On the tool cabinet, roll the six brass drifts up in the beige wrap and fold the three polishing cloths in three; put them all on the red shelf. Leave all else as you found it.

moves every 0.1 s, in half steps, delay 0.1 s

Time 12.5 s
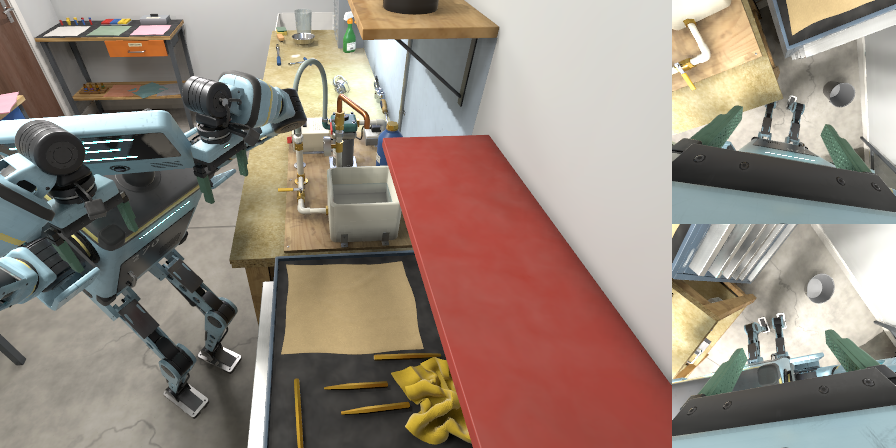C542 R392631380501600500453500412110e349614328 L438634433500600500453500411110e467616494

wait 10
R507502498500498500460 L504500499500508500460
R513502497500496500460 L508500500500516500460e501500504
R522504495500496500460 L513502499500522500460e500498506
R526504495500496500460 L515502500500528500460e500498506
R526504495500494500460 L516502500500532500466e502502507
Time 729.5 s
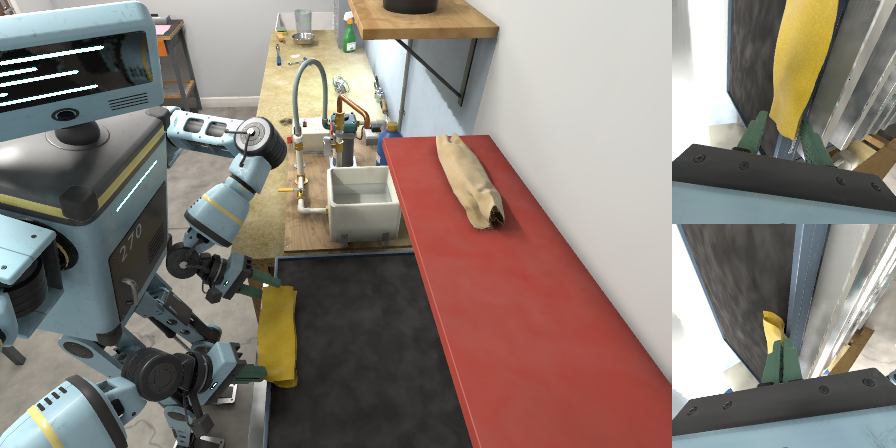C542 R467679342565568534440574468002e379626267 L465683396584554506446584496046e458613445

L502500501
hold
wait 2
L500498500
L498496499
L498494499498502501500e498488501
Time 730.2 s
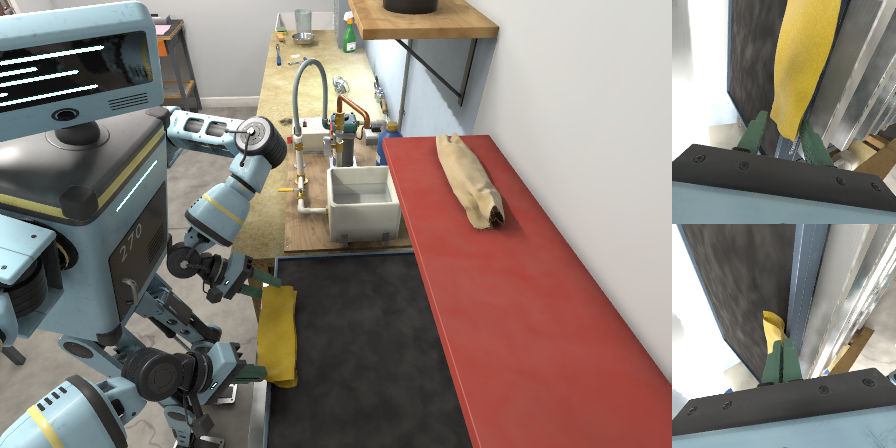C542 R467679342565568534440574468002e379626267 L465683396584554506446584496046e458613446

L498492499
L498490501500500500500
L496492501
L498490499
L500490500
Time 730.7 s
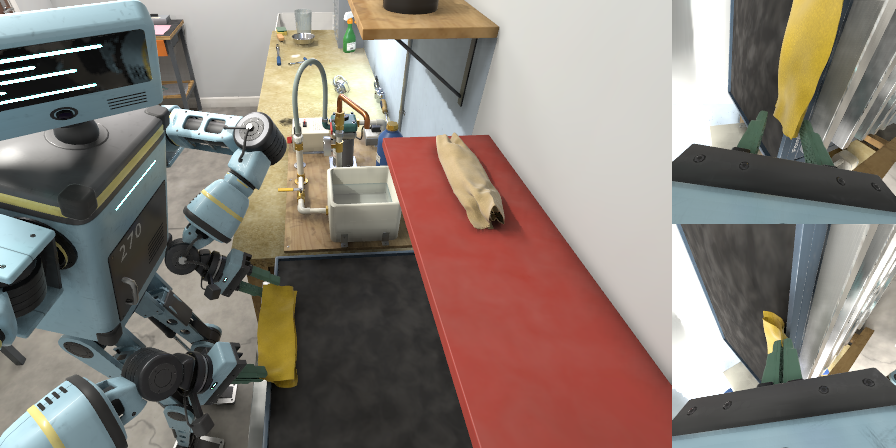C542 R467679342565568534440574468002e379626267 L465680396584554505446584496046e458610446

L500492500
L498496499
L498498499
hold
hold
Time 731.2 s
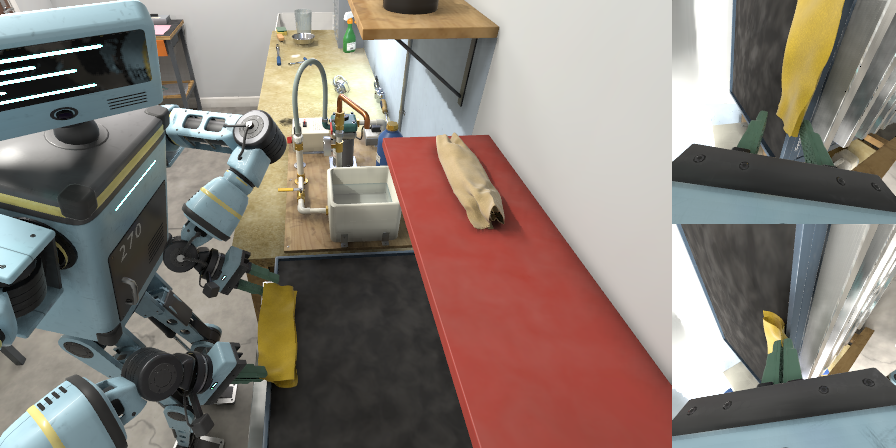C542 R467679342565568534440574468002e379626267 L464679396584554505446584496046e458610446

hold
L501498498
L501496498
L501492498501500498500
L503490497501500496500
L505492497502500494500
L509494498500498494500
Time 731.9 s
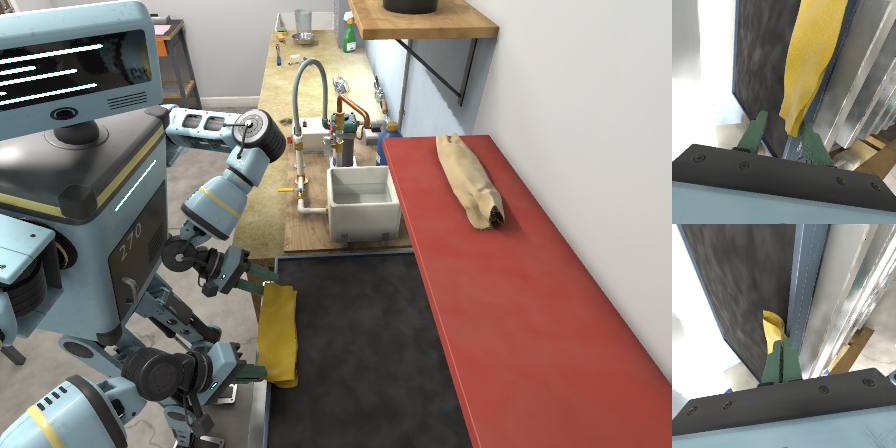C542 R467679342565568534440574468002e379626267 L465677395585553506447585496046e457609445

L508496500
L506498500501500498500
hold
hold
hold
